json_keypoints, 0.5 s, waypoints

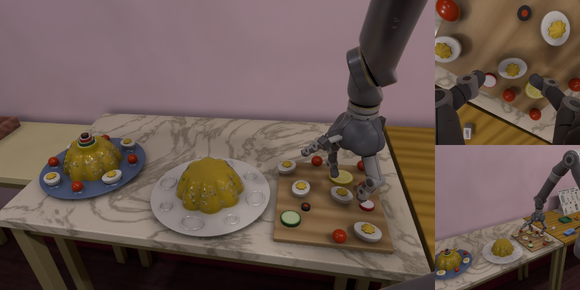R 499 -149 80, 4 1 -100, 99 13 4, 68, tips 0 -47 176, 30 125 157, 0 45 178, -30 124 157. Base. Camera -33 277 592, 82 -19 -53, -27 -96 -7
{"arm": {"points": [495.0, -149.5, 200.2, 455.7, -154.4, 78.7, 543.0, -143.0, 82.0], "thumb": [0.0, -46.8, 176.1], "index": [30.3, 124.7, 156.8], "middle": [0.0, 44.6, 178.3], "ring": [-30.3, 124.4, 157.0]}, "base": [0.0, 0.0, 0.000]}

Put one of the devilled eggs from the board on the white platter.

{"arm": {"points": [505.2, -147.2, 200.8, 465.9, -152.3, 79.3, 553.1, -140.8, 82.5], "thumb": [0.0, -46.7, 176.2], "index": [30.3, 124.3, 157.4], "middle": [0.0, 44.2, 178.3], "ring": [-30.3, 125.1, 157.3]}}
